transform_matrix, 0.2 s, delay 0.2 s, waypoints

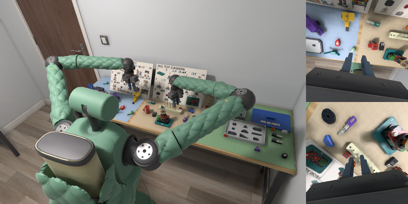R 685 -203 91, 0 0 -100, -82 57 0, 20. L 638 122 212, 0 0 -100, -16 -99 0, 27. Camera -435 -554 1058, 71 34 -62, 36 -93 -10
right matrix: -0.569 -0.822 0.002 0.685 -0.822 0.569 0.003 -0.203 -0.004 0.000 -1.000 0.091; gripper: 0.020
left matrix: 0.987 -0.158 -0.001 0.638 -0.158 -0.987 -0.001 0.122 -0.001 0.001 -1.000 0.212; gripper: 0.027

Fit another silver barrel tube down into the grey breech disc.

right matrix: -0.567 -0.823 -0.001 0.684 -0.823 0.567 -0.002 -0.202 0.002 0.000 -1.000 0.087
left matrix: 0.988 -0.155 0.003 0.638 -0.155 -0.988 0.002 0.122 0.002 -0.002 -1.000 0.211
